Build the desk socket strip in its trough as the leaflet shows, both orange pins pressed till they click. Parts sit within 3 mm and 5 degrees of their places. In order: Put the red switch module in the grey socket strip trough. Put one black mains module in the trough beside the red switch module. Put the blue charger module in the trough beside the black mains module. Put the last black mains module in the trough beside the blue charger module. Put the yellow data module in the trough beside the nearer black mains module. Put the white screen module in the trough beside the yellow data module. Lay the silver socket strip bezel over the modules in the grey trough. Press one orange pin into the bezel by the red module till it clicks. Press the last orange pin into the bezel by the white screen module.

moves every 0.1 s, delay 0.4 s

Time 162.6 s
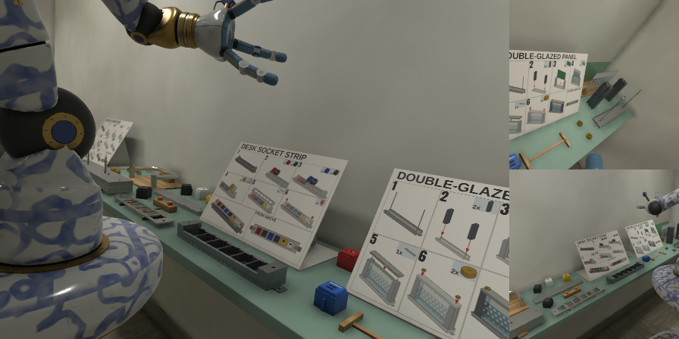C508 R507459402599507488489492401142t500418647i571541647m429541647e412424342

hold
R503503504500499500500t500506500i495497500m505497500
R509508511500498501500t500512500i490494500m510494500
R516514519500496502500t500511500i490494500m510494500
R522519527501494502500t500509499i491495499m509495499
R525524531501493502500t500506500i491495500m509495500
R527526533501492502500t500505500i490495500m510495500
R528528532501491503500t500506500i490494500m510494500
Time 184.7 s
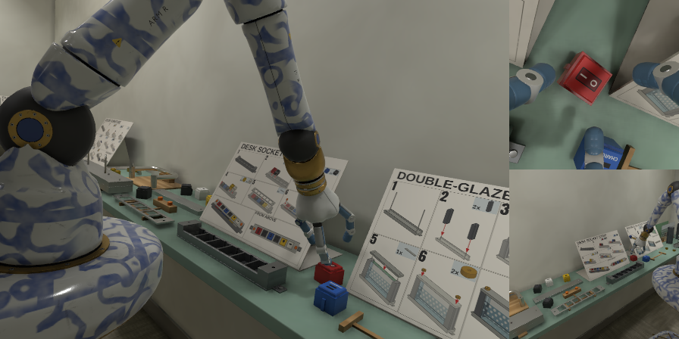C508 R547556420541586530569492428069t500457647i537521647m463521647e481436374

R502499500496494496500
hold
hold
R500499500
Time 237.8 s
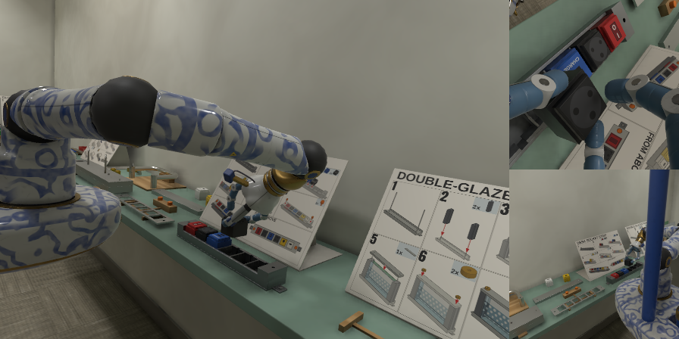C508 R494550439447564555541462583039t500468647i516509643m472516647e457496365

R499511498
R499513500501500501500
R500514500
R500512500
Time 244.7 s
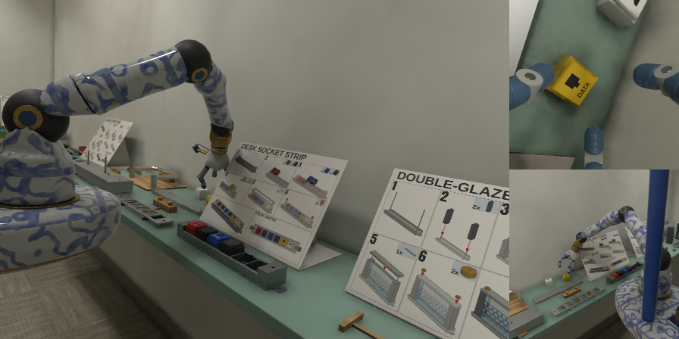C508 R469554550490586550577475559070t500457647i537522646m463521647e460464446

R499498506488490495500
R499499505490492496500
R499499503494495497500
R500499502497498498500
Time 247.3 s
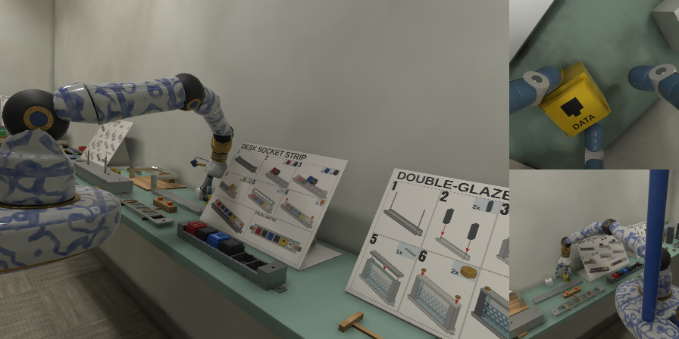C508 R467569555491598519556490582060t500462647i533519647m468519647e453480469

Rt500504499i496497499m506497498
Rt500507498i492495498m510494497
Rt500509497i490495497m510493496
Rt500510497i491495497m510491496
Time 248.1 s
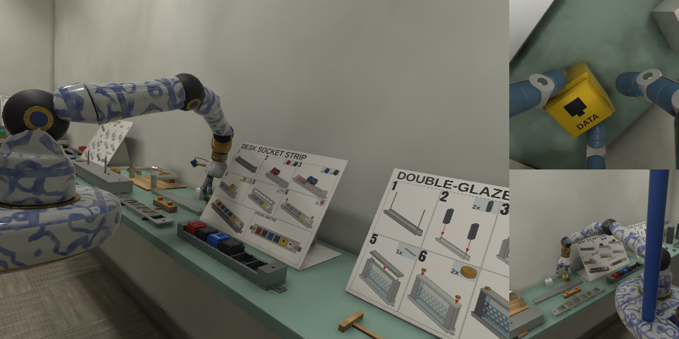C508 R467569555491598519556490582044t500467646i523513645m474518646e453480469

R495467487500511500500m507488497
R493475481500515500500
R492485478500518500500
R493491477499519501500
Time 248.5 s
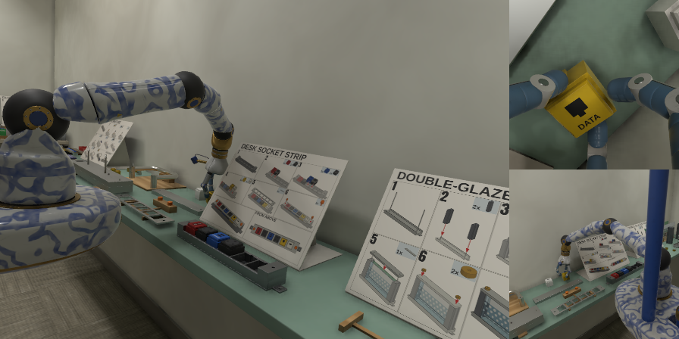C508 R467564555491598519557490582039t500468646i518510643m475518646e454478468

R491492477499519501500t500509498m508487496
R492492478500519500500
R492492478500519500500
R492492477499519501500
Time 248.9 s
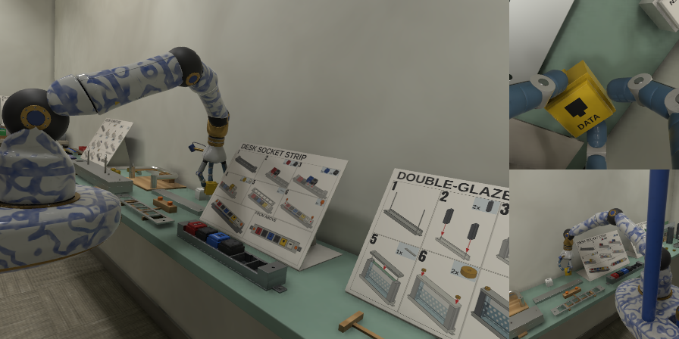C508 R465554548496598521572489568040t500468646i518510643m474518646e452464460

R492492477499519501500e485478488
R491492477500519500500e484479488
R492492477500519500500
R493492477499519500500
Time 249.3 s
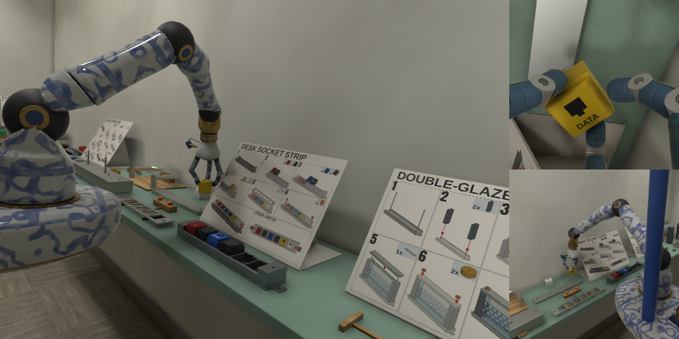C508 R462551539501598522589489545040t500468647i518510643m474517646e447452454

R494493477499519500500
R495494477499519500500m507487496
R496494476499519500500
R498494475500519500500
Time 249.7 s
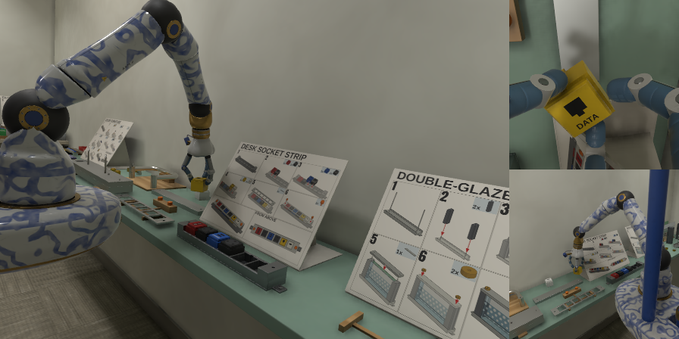C508 R459547529507598521598489518040t500467647i518510643m474517646e440442448

R499495474500519500500
R501496473499518500500
R502497473499518501500
R504497472499519501500
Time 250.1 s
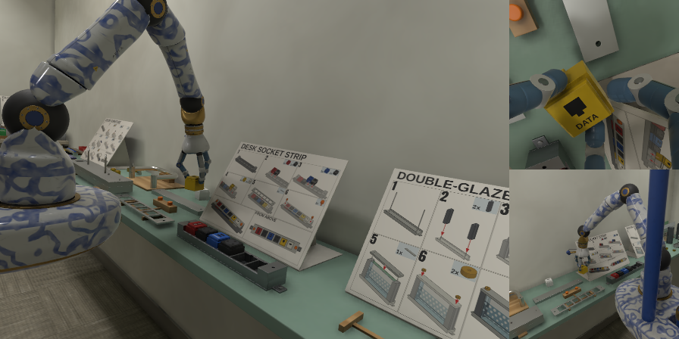C508 R457545519512598517599489490040t500467647i518510643m473516646e431435445

R507498470499519500500
R509499470500519500500
R511500469500519500500
R514501466499519500500
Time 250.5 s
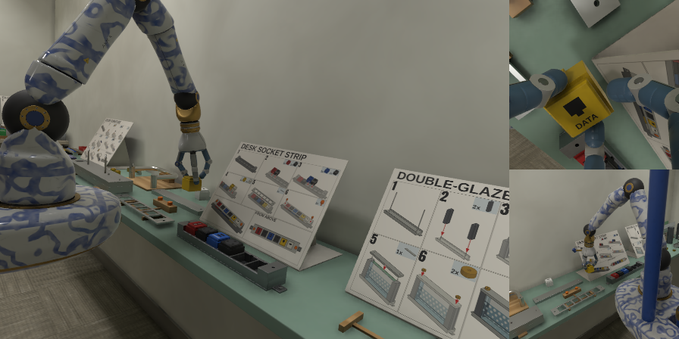C508 R458543507516598514592490463040t500467647i518510643m473516647e424430440

R517503465499519500500
R520504464500519500500
R522505463500519500500e505500491
R523505462499519500500e508501492
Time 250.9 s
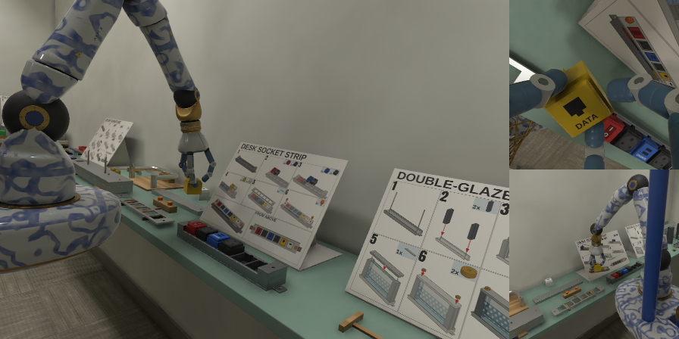C508 R462543494519598509578490439040t500467647i518510643m473516647e419427436

R524505462499519500500e508502493
R524505463499519499500
R525505462499519499500
R525505462500519500500
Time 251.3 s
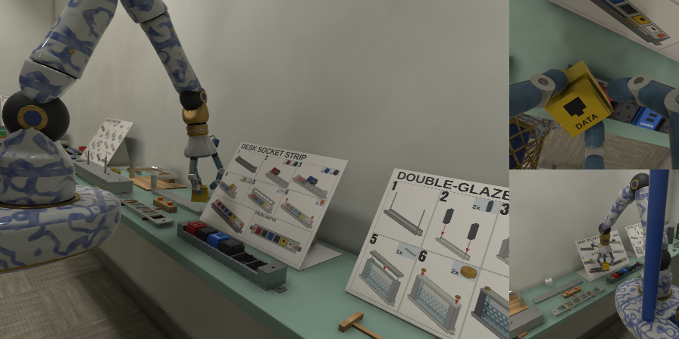C508 R471545479520598503558491419040t500467647i518510643m473516647e420426433

R524505462500519500500
R524505462499519499500
R524505462499519499500
R524505462500519500500
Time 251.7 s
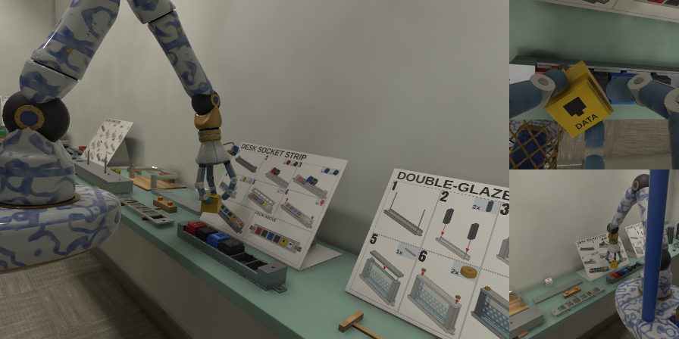C508 R482547463520598497533490406040t500467647i518510643m473516647e424427430

R524505462500519500500
R523505463499518499500e517509491
R522505466499517499500
R517503473500513499500
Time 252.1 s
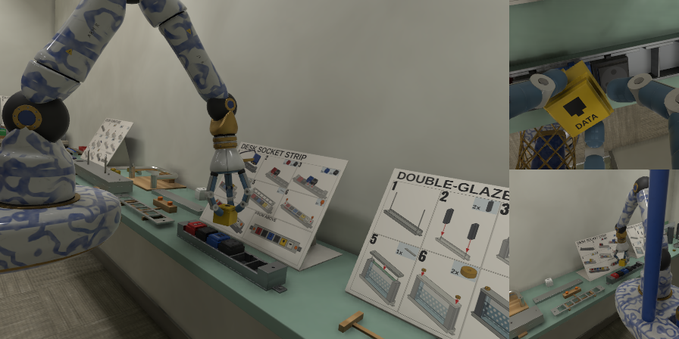C508 R493550446519598491505490401040t500467647i518510643m473516647e430429428

R512502482500509500500
R506501491
hold
R500499500499500499500
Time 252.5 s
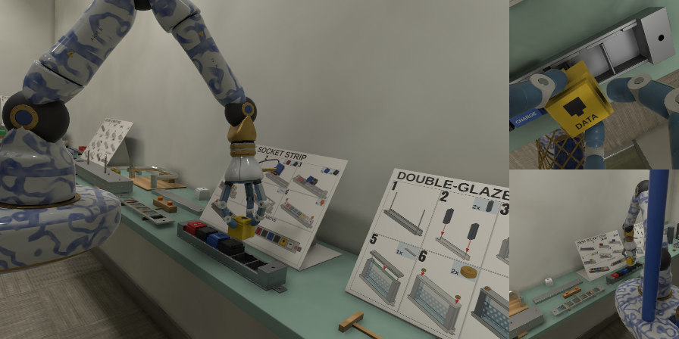C508 R503552431515598486479490403040t500467647i518510643m473516647e437433425

hold
hold
R498504502501500499500
R496508503502500498500
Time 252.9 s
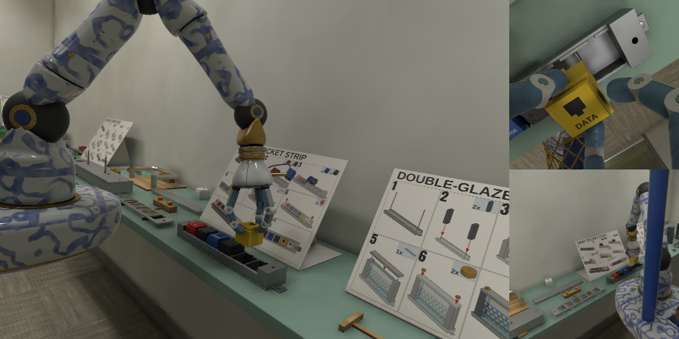C508 R507553426514598485471490405040t500467647i518510643m473516647e440435424

R495511503
R497513501501500499500
R499514501
R499513500
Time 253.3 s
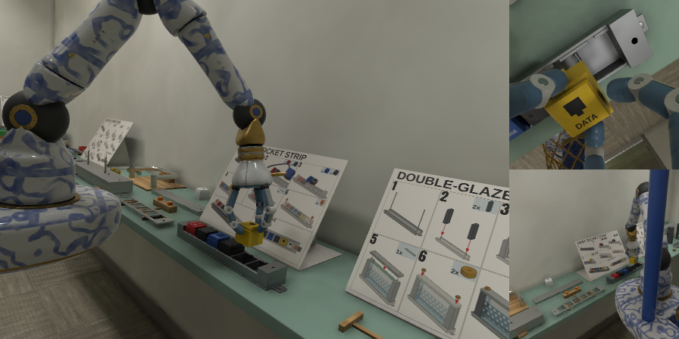C508 R506553426515598485471490405040t500467647i518510643m473516647e439435424

R500511500
R500509500
R500506500
R500505500
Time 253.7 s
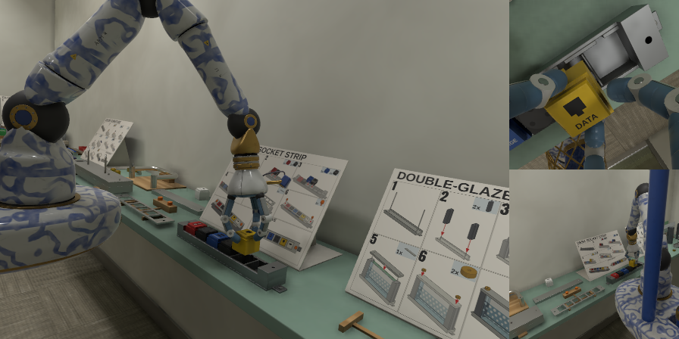C508 R505559427517598487470492405040t500467647i517510643m473516647e441436425

R500506500t501510497m506488496
R500509500
R500510500
R500510500
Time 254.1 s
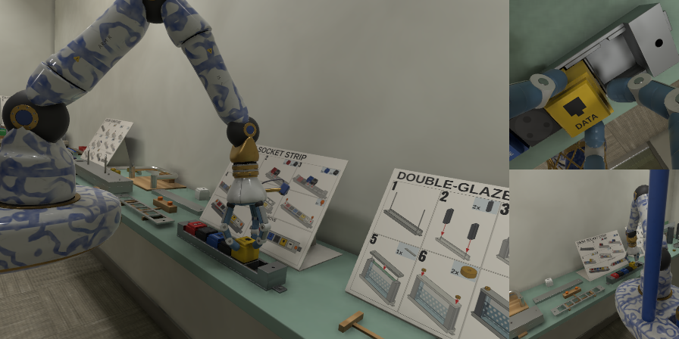C508 R505563427517598487470492405040t500467647i518510643m473516647e444438426

R500506500
hold
hold
Rt501508498m506493498
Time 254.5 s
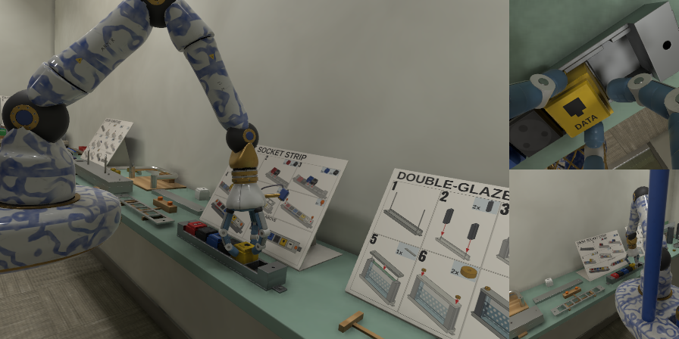C508 R505566427517598487470492405040t500467647i518510643m472516646e446440427

Rt500503499m502497499
Rt500499500m499500500
Rt500498500i501501500m499500500
Rt500498500i502501500m498500500
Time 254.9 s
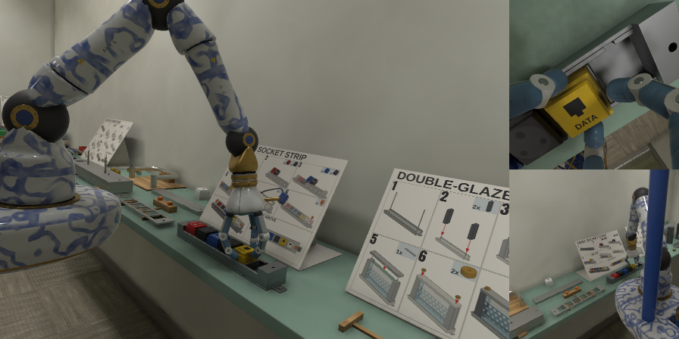C508 R505568427517598487470492405040t500467647i518510643m472516646e447441427

Rt500498500i503502500m498501500
Rt500495500i508505502m495502500
Rt500492500i514508503m493504500
Rt500495500i514508503
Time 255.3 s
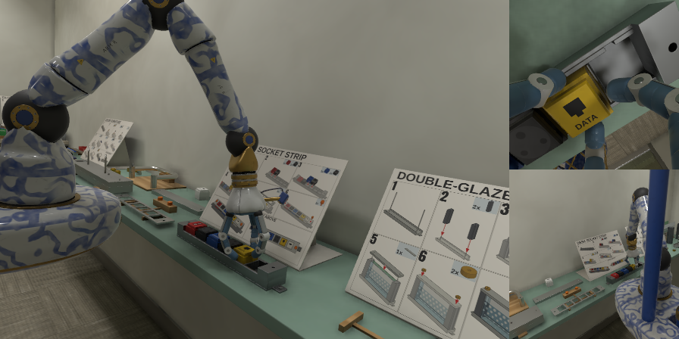C508 R505568427517598487470492405043t500466647i518510643m471517647e447441427

Rm497502500
Ri506503501
hold
R500498500
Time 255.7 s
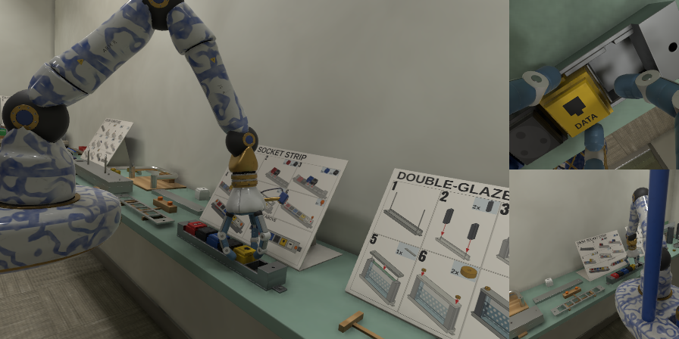C508 R505568427517598487470492405056t500460647i525515644m467519647e447441427

R500489500
R499478502500499500500
R496469508500495499500
R492467516499490499500t500499500i501501500m499501500
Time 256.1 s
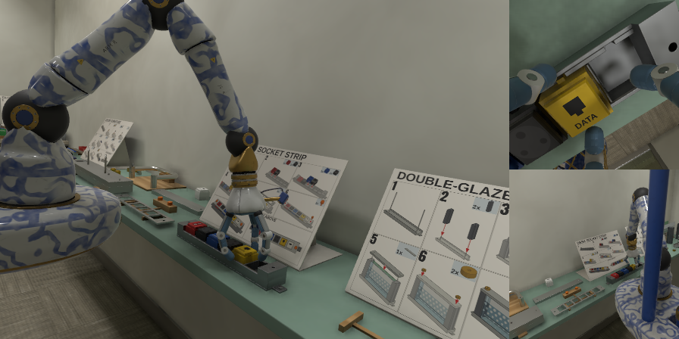C508 R505568427517598487470492405067t500458647i535520646m464521647e447441427

R487477524498486498500
R485490529498483498500e483490505
R485497531498481498500m499500500
R485498530499481497500
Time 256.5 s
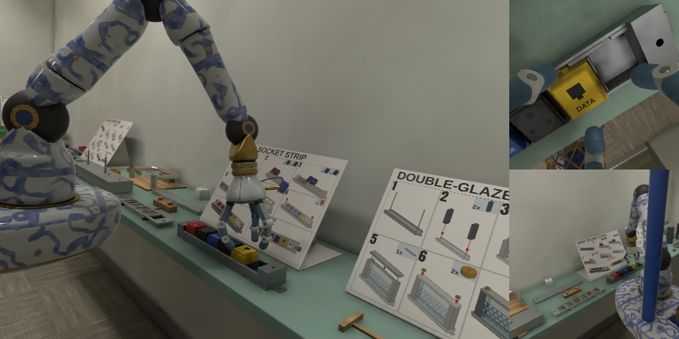C508 R505560428518598487473493404067t500458647i536520646m464521647e441436426

R485498531499481497500
R485497530499481497500
R485498530499481497500
R484498530499481497500
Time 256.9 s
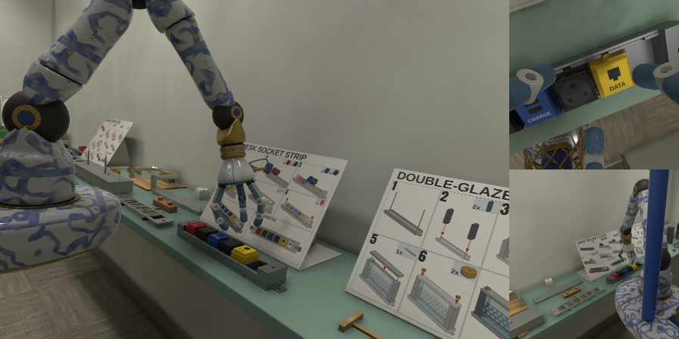C508 R498553440524597490497490401069t500457647i537521646m463522647e433431428

R484498531500481497500
R485498530500481497500
R485497530500481497500
R485498530500481497500
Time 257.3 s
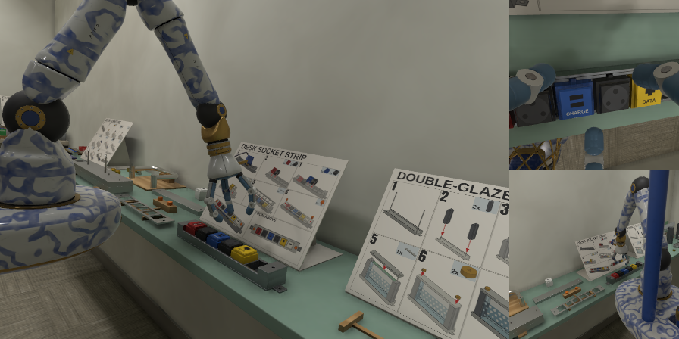C508 R492552453531595496524488404069t500457647i537521646m463521647e427429432

R485498530501481497500
R485498530501481497500
R485498530501481497500
R485498530502481496500
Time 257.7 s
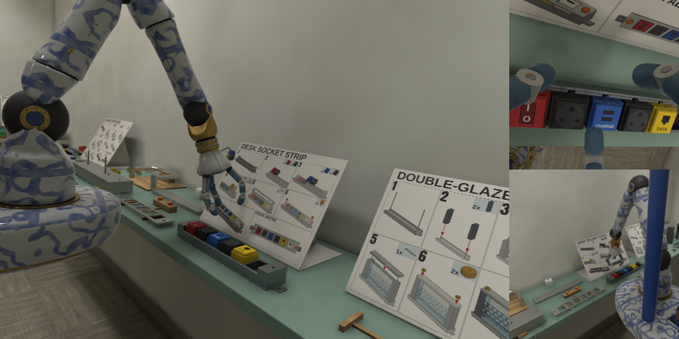C508 R485551466536593505549485414069t500457647i537521646m463521647e422427435

R485498530502481496500
R485498530502481497500
R486498530502481498500
R486498530502481497500
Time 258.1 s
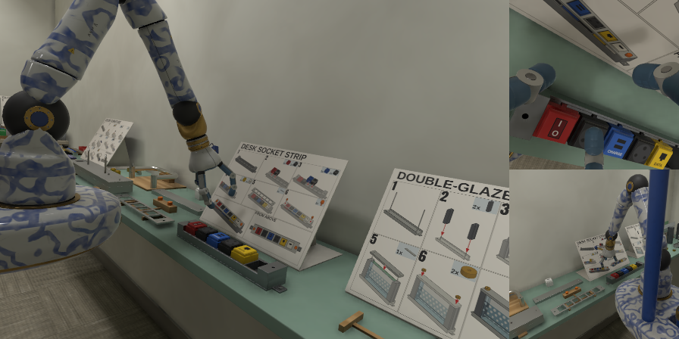C508 R478550479537592516571483431069t500457647i537521646m463521647e418427438

R485498530502481497500
R485498531503481497500
R487498531503481498500e504503505
R488498532503481498500e507504505
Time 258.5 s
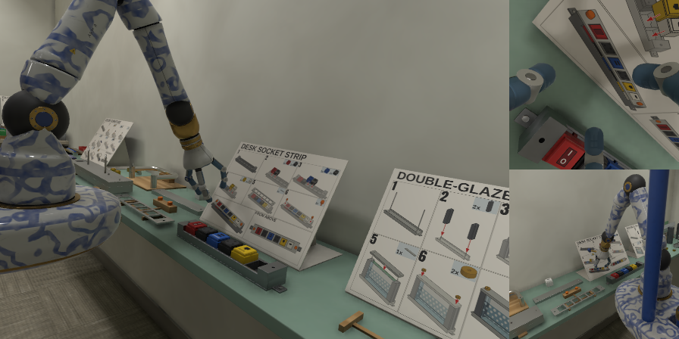C508 R471549492535589528586481453069t500457647i537521646m463521647e416427441

R489499532503481498500e510505504
R489499533503481498500e514506504
R490500534503481498500e518508504
R492500536504481498500
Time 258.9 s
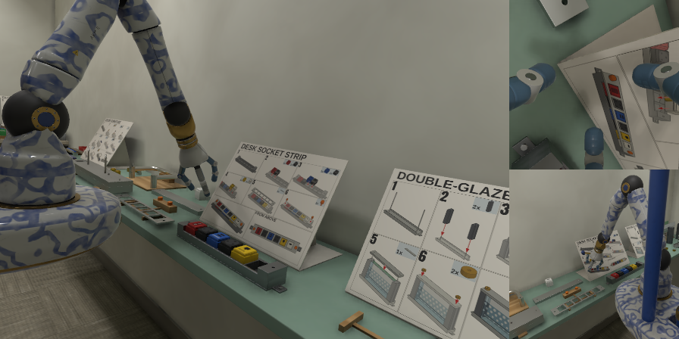C508 R464548506529587540595478478069t500457647i537521646m463521647e415428444

R494500538504481499500
R495500538504481499500
R496502540504480499500
R498503542504481499500
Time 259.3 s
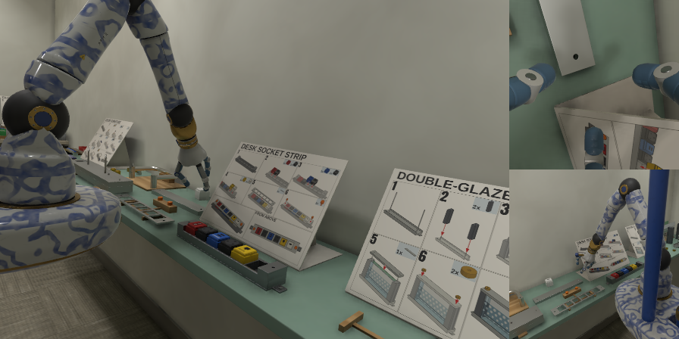C508 R459548520520584550597475504069t500457647i537521646m463521647e421430446

R501504544504481500500
R503504545504481500500
R504505547504481500500
R505506549505481499500
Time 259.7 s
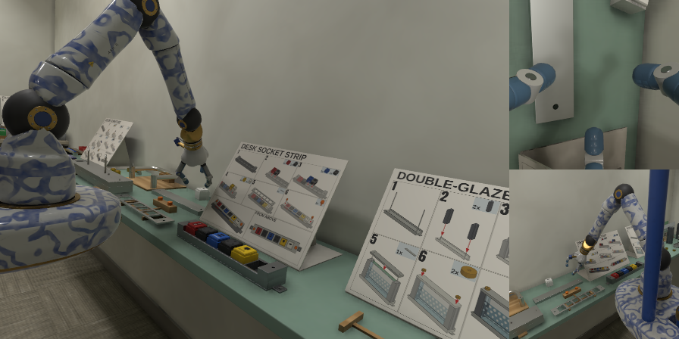C508 R455549537505581558591472530069t500457647i537521646m463521647e427436453

R505507548505482500500e517540526
R505506544505483500500
R504504534504487500500
R502502524503491500500
